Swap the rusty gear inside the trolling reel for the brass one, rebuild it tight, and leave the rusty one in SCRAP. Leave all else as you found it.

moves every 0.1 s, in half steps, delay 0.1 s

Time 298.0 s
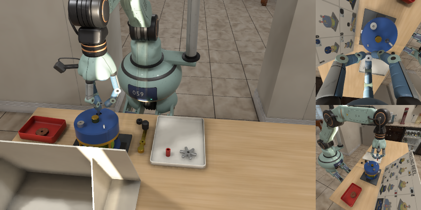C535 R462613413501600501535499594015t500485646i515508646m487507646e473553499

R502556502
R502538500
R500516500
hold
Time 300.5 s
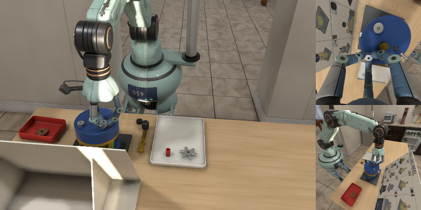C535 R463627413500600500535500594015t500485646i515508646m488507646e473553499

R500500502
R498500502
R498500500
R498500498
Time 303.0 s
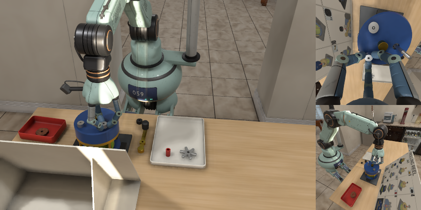C535 R462628413500600500553500585015t500485646i515508646m487507646e473553499

R498502500500610500500
R500500502498612500500
R500502502498614500500
R500502502500616500500
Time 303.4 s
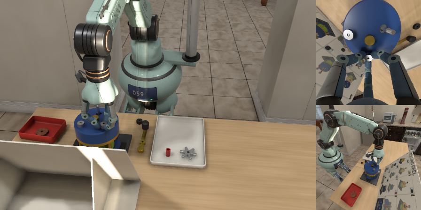C535 R462628413500600500598500520015t500484646i514508646m487507646e473553499

R500502502500614498500t501510495i488492493m512495494
R500502502500612500500
R500502502500614500500
R502502502500616500500
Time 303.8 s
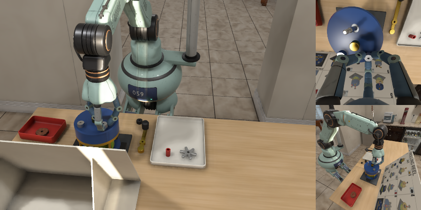C535 R462628413500600500585500447015t500485646i514508646m487507646e473553499

R502500502498614500500
R502502502498612500500
R502502500500612498500
R502500500500614498500
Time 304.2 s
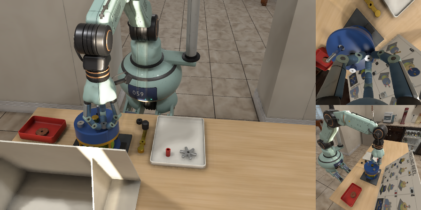C535 R462629413499600500504500400015t500485646i514508646m487508646e473553499

R502500500498614500500
R502502500498614500500
R502502500498614500500
R502502500500614500500
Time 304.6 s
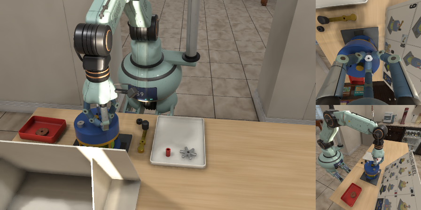C535 R462629414500600500427500432015t500485646i514508646m487508646e473553499

R502500500500614500500
R500500498498614500500t501510495m511492494
R500502498498614500500
R500502498498614500500
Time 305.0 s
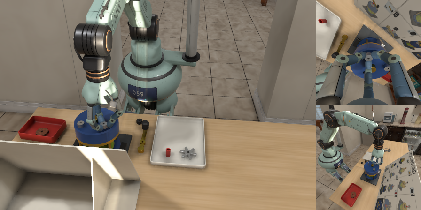C535 R462629414500600500401500510015t500485646i515508646m487508646e473553499

R500500498498612500500
R500500500498614500500
R500502500500614500500
R500502500500606500500
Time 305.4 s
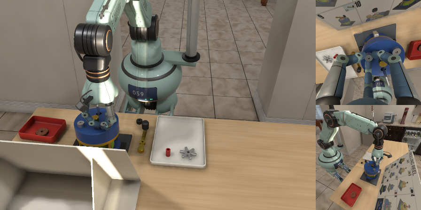C535 R462629414500600500444500583015t500485646i515508646m487507646e473553499

R498500500500566500500
R498500500500522500500
hold
hold
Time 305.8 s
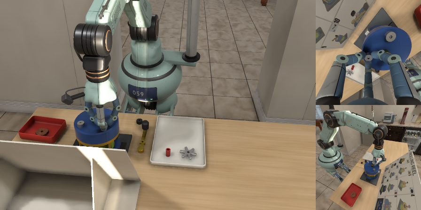C535 R462629413501600500491500600015t500485646i515508646m487507646e472553499

R500496500500482502500t501508496i490494495m508495496
R500492500500462502500t500503499i497498499m503498499
R500490500500440500500t500499500i501500500m499501500
R500488500500420498500t500497500i503501500m498502500
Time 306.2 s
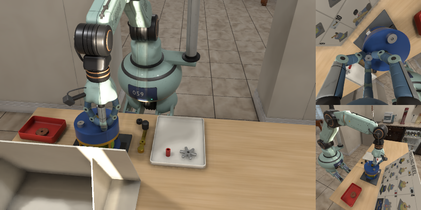C535 R462628413500600500477500597016t500484646i515509646m486507647e473553499

R500490500500402500500t500497499
R498498500500388500500
R500502500502382500500t500498500m497502500
R500500500502380500500
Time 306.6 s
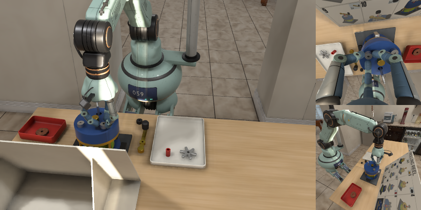C535 R462627414500600500419500559021t500481646i517510646m485508647e473553499

R500500500502382500500m498502500
R500500500500382500500t500499501i501501500
R500500500500382500500
R500500500502382500500
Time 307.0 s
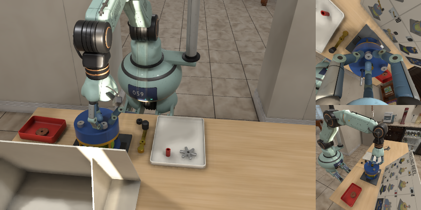C535 R462627414500600500401500485024t500480646i518510646m482510647e473553499

R500500500502382500500
R500500498502382500500
R500500500500382500500
R500500500500382500500
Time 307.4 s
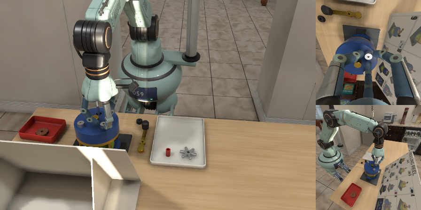C535 R462626413500600500461500408026t500479647i518511646m482510647e473553499

R500500500502382500500
R500500500502384500500
R500500500500382500500
R500500500500382500500
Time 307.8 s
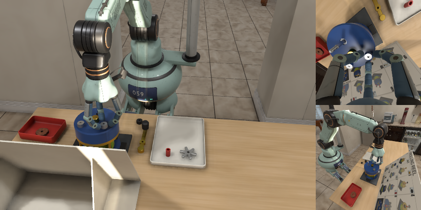C535 R462627413500600500547500411026t500479647i518511646m482510647e472553499

R500500500502382500500
R500500500502380502500
R500500500500380500500
R500500500500382500500
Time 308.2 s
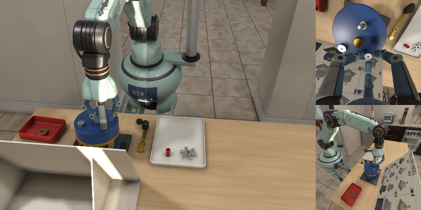C535 R462627413500600500598500481026t500479647i518511646m482510647e473553499

R500502500500382500500
R500502500502382500500
R500504500502382500500
R500506500500390500500
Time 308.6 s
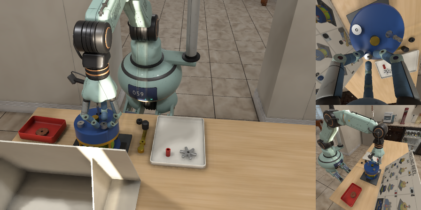C535 R462627413500600500576500565026t500479647i518511646m482510647e472553499

R500506500500430500500
R500502500500474500500
R500500500
hold
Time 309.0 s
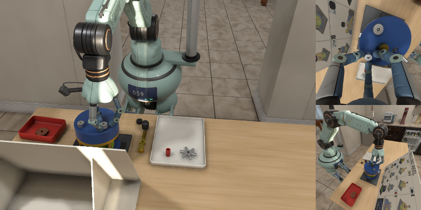C535 R462628413500600500533500595026t500479647i518511646m482510647e472553499

R500500500500502500500t500504500i498499501m503498500
R500500500500516500500t500505500i496498501m505497500
R500502500498532500500t500506500i496498500
R500502500498556500500t500506500i495497500m505497500
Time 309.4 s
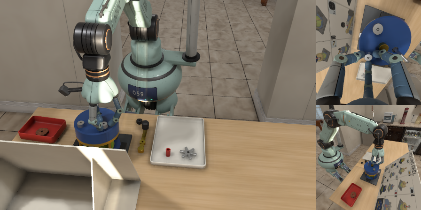C535 R462628413500600500537500593021t500482647i517510647m484509647e472553499

R500502502500576500500t500500499m501499500
R500502502500596500500t500505497i494497497m505496497
R500502500500610500500t500509495i489494494m510494494
R500500500500616500500t500513494i486493492m514491492
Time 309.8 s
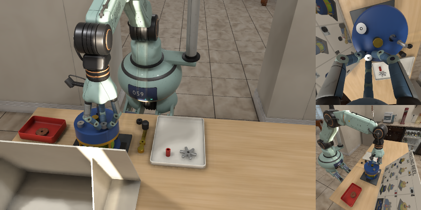C535 R462628413500600500580500560017t500483647i515508648m486508647e473553499

R500500500500618500500
R500500500498618500500
R500500502498618500500
R500500502500618500500i488492492
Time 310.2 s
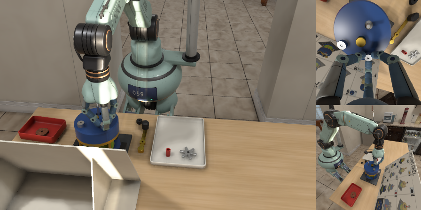C535 R462628413500600500597500475015t500484647i513508647m487508646e473553499

R500500500500618500500
R500500500498618500500
R500498502498618500500
R502498502498618498500
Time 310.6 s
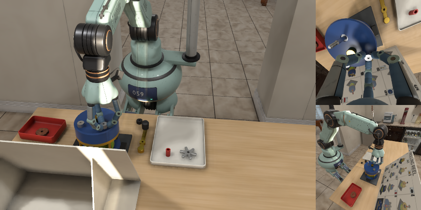C535 R462628413499600500541500409015t500484647i514508646m487508647e473553499

R502500500498618498500
R502500500500620500500
R502500500500618500500
R502500500498620500500i488491494m512490492
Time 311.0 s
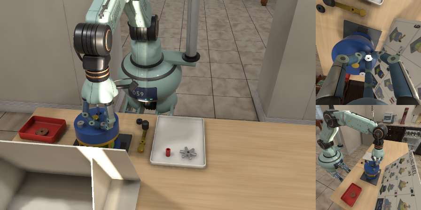C535 R462628414500600500455500411015t500484646i514508646m487508647e473554499

R500498500498618500500
R502498500498616500500
R502500500498618500500
R500500500498618500500
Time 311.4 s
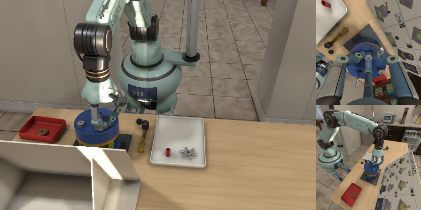C535 R462628414500600500402500480015t500484646i514508647m487508646e473553499

R500500500498618500500
R500500500498620500500
R500500498498618500500
R500500498498618500500
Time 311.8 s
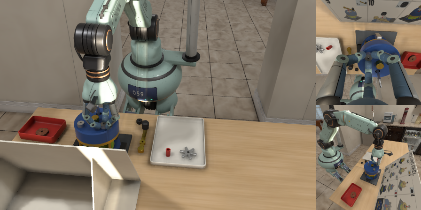C535 R462628414500600500423500564015t500484646i514508647m487507646e473553499

R500500500500616500500
R500500500500576500500
R500500500500532500500
hold
